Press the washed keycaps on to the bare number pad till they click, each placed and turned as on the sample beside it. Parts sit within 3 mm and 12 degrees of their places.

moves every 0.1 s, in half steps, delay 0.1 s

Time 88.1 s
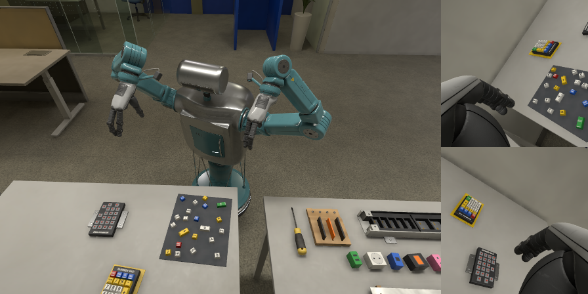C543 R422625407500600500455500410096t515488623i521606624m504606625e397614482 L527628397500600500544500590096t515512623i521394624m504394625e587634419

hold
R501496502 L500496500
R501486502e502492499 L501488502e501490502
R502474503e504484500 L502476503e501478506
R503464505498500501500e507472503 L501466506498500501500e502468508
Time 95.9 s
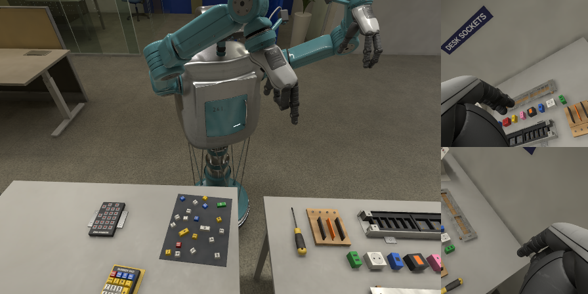C543 R538581368521595524542513410072t515488623i516606624m506544575e460571403 L605576431500600500465500594096t515512623i521394624m504394625e623583491

R558530549550494463500e494536471
R558522556559496462500e491540473
R555510563568498461500e491542473
R549498566578502462500e490550471
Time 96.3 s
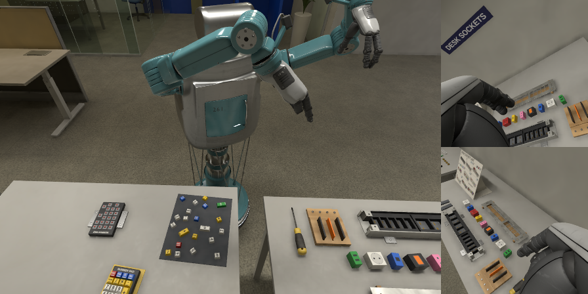C543 R550585379540574555550532420072t515488623i515606624m506544575e459577399 L605576430500600500465500594096t515512623i521394624m504394625e623583491

R540484562588504463500e486558469
R530472552596504465500e484562470
R519458540605506469500e485562472
R508450521615506474500e482568474
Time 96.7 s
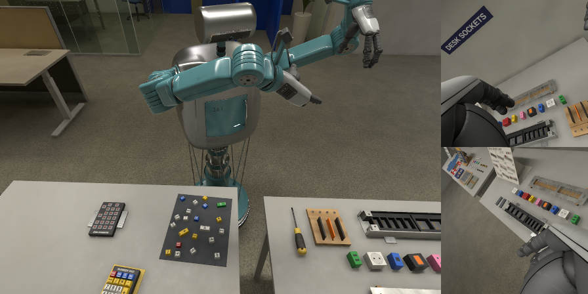C543 R559577394555504583562565456072t515488623i515606624m506544575e456591391 L605576431500600500465500594096t515512623i521394624m504394625e623583491

R497446499624504481500e481570476
R489450474630502486500e477574481
R482458448635498491500e479578485
R480462425640496492500e482578490
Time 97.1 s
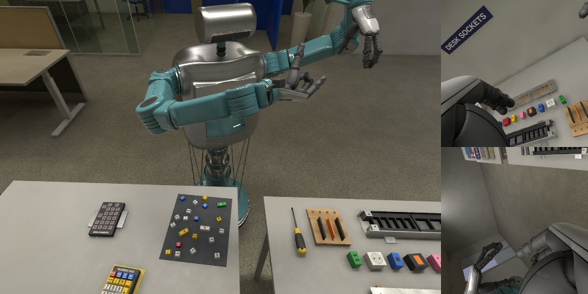C543 R557563388553430548569568523072t515488623i515606624m506544575e452606387 L605576430500600500465500594096t515512623i521394624m504394625e623583491

R487464414635498491500
R497468415620504490500
R502482419610506492500
R503504423606504497500
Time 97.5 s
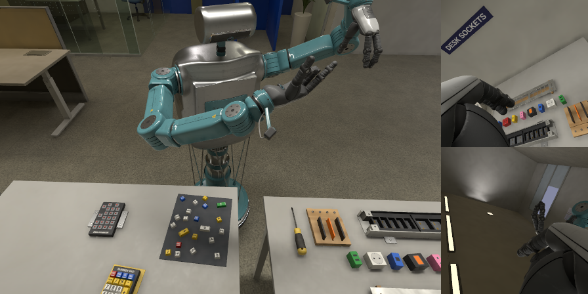C543 R555556369548414481573527563072t515488623i515606624m506544575e451617387 L605576431500600500465500594096t515512623i521394624m504394625e623583491

R500526427605500499500
R498548436604496502500
R497568448602494506500
R496584463597492509500
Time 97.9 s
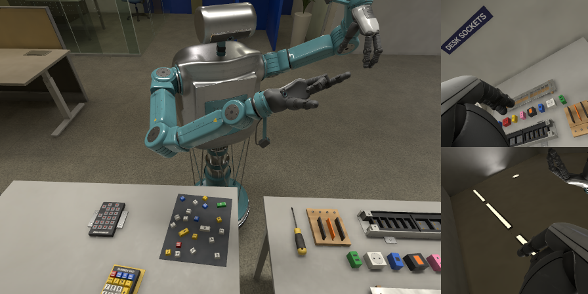C543 R555567351550460423572469563072t515488623i515606624m506544575e454630388 L605576431500600500465500594096t515512623i521394624m504394625e623583491

R493604469594492513500e508550514
R482640459591498522500e494550513
R464688440587510536500e474546511
R438720433584518545500e457542510
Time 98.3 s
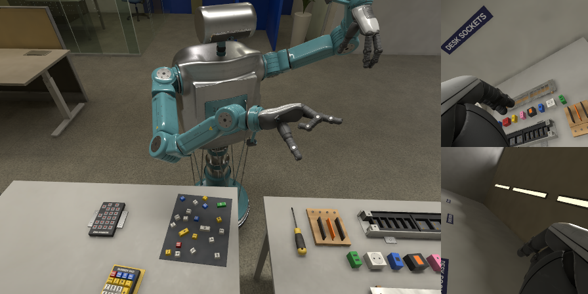C543 R552593344553516417576447538072t515488623i515606624m506544575e454638391 L605576431500600500465500594096t515512623i521394624m504394625e623583491

R417728445581522549500e450538510
R404716469576522548500e451532511
R398696494570520546500e453528512
R396668510565518542500e459522513
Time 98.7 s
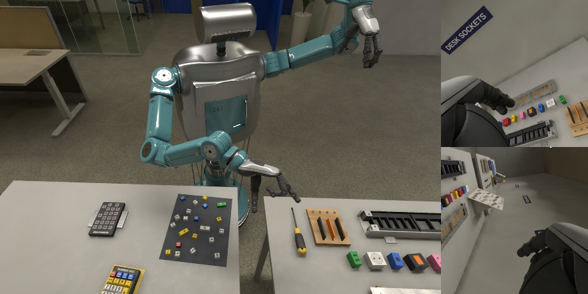C543 R533642335526574437594466498072t515488623i515606624m506544575e444647393 L605576430500600500465500594096t515512623i521394624m504394625e623583491

R401634518560514536500e467518511
R413594523550508528500e477514509
R427562523545500520500e488512507
R443538521538494512500e494508506
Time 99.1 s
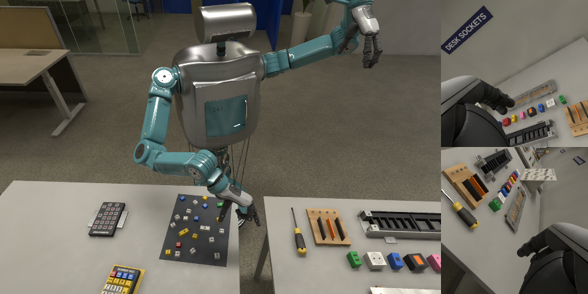C543 R512669341501596472598493482072t515488623i515606624m506544575e436652396 L605576430500600500465500594096t515512623i521394624m504394625e623583491

R454524521531490505500e498508504
R463516520526490501500e499508505
R473510517522490501500e499504503
R481506514516492500500e501502502
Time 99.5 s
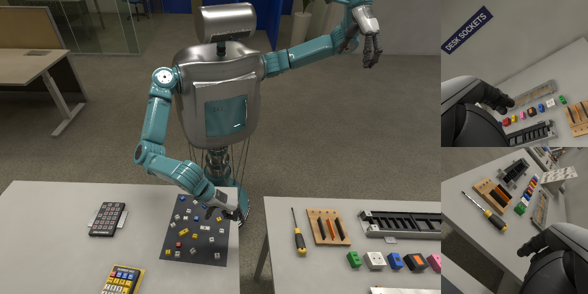C543 R502675347500600495599500489072t515488623i515606624m506544575e435654397 L604576431500600500465500594096t515512623i521394624m504394625e623583491

R489504509509496499500
R493502504504498500500
hold
hold
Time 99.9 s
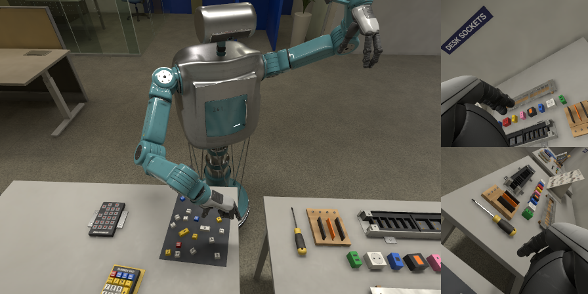C543 R501675348500600500600500492072t515488623i515606624m506544575e435654398 L605576431500600500465500594096t515512623i521394624m504394625e623583491

hold
R502504499t500505501i500495501
R500508500t500511501i500490501
R500514500499500503500t500512501i500488501
R500516500t500513500i500487500
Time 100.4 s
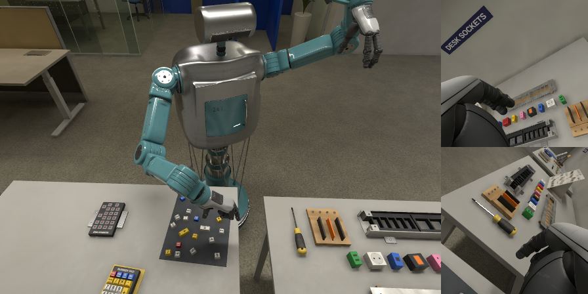C543 R501676348500600500600500492063t515493624i516599625m506544575e435654398 L605576431500600500465500594096t515512623i521394624m504394625e623583491

R500516500500500500500t500512500i500487500
R498518501t500512500i500487500
R498520501t500513500i500487500
R500522500t500511500i500488500
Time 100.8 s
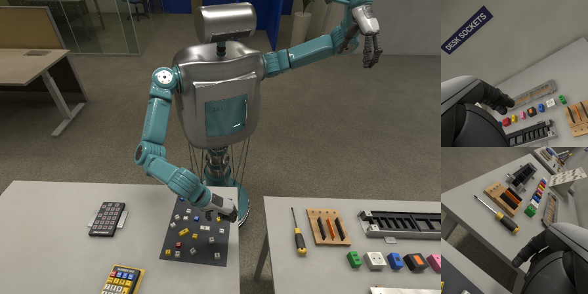C543 R500680348500600500600500492039t515509624i516583625m506544575e435656398 L605576431500600500465500594096t515512623i521394624m504394625e623583491

R500524500t500510500i500488500
R500524500500502500500t500509500i500490500
R498524501t500509500i500496500
R498524501t500503499i500496499
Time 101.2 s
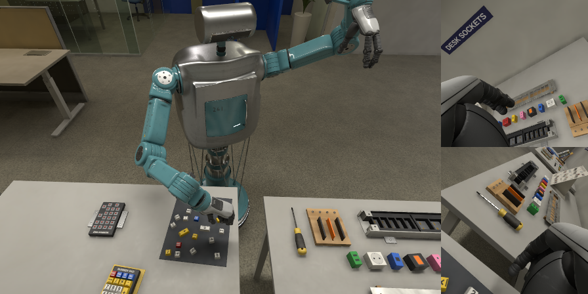C543 R500684348500600500600500491019t515522625i516568625m506544575e434658400 L605576431500600500465500594096t515512623i521394624m504394625e623583491

R498524501t502519494i503479493m500500497
R500524500t500502500i500499500m500500499
R500524500t501513497i501490497m500500499
R500522500t499493502i498510503m500500501
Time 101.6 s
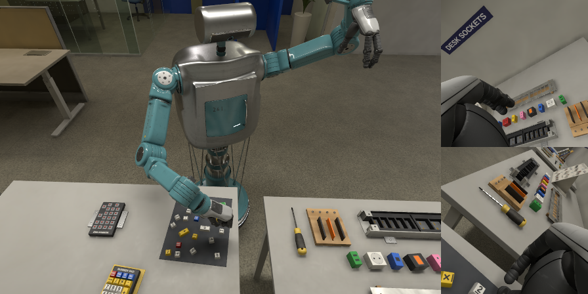C543 R500690348500600500600500491000t516535622i517554622m506544573e434659401 L605576431500600500465500594096t515512623i521394624m504394625e623583491

R498520501t499494502
R500520500
R500518500
R500516500
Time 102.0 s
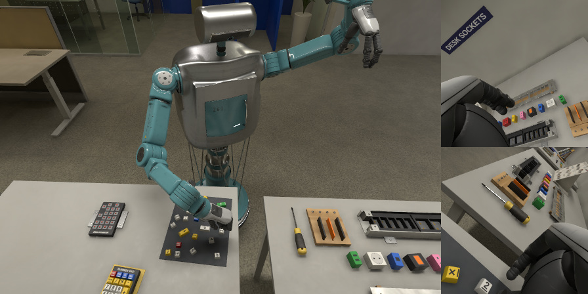C543 R500694348500600500600500491009t515530624i515563625m507544574e434661402 L605576431500600500465500594096t515512623i521394624m504394625e623583491

R498514501
R500512500
R500506500
hold
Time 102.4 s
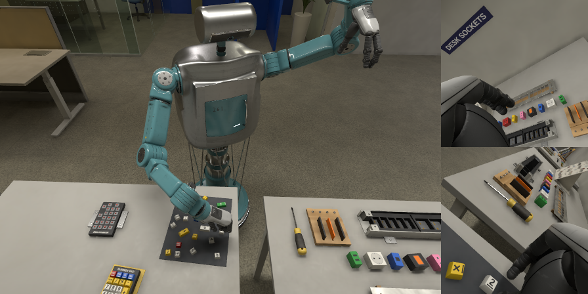C543 R500698348500600500600500491011t515528625i515564625m507544574e434662403 L605576431500600500465500594096t515512623i521394624m504394625e623583491

hold
R505506511
R510514520
R508524516
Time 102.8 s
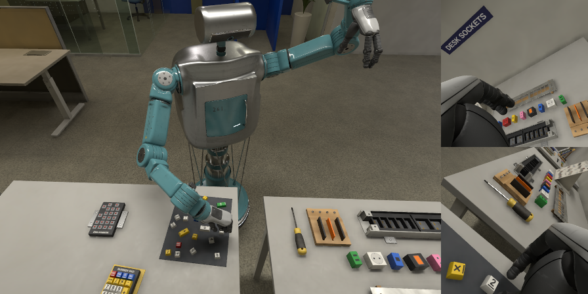C543 R501698350500600500600500491011t515528625i515564625m507544574e434663404 L605576430500600500465500594096t515512623i521394624m504394625e623583491

R501528506
R500524500
R500516500
R500508500
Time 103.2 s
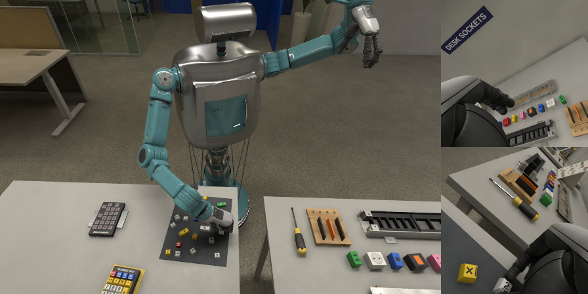C543 R501703351500600500600500491011t515528625i515564625m507544574e434665405 L605576431500600500465500594096t515512623i521394624m504394625e623583491

hold
R500502500
Rt500501500
hold
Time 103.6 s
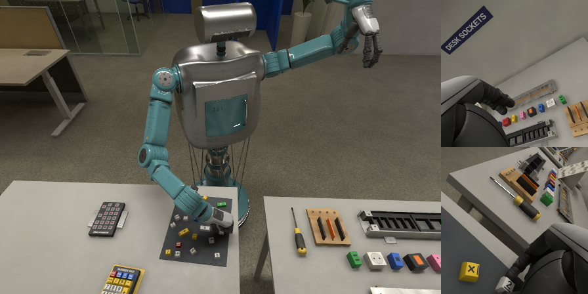C543 R501704351500600500600500491011t515528625i515564625m507544574e434665406 L605576431500600500465500594096t515512623i521394624m504394625e623583491

R500498500i499501501
R500496500t500504500i500499501
Rt500506500i500495500
Rt500506500i501492500
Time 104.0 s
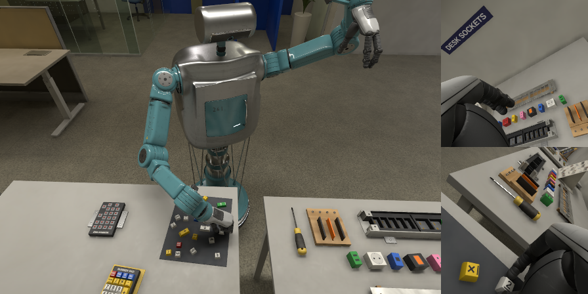C543 R501703351499600500600501491008t515531625i515564626m507544574e434665406 L605576431500600500465500594096t515512623i521394624m504394625e623583491

R500498500t500505500i501493500
Rt500503499i500496499
Rt501508497i501493497m500500499
Rt501512495i502489495m500500497
